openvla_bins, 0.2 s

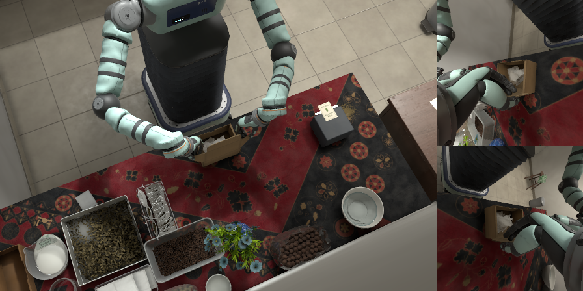R -83 35 1522, 10 62 78, 51 -70 49, 11, tips 12 27 104, 18 49 105, 4 53 105. L 104 -38 1556, 10 62 78, 97 12 -23, 9, tips 12 -28 103, 17 -48 104, 3 -52 105. Base. Camera 2318, 4 -35 -94

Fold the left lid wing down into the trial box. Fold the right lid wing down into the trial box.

128 123 130 131 146 150 0 129 129 127 128 127 128 128 127 128 125 124 129 125 110 106 0 128 127 128 128 129 128 128 129 128 128 128 128
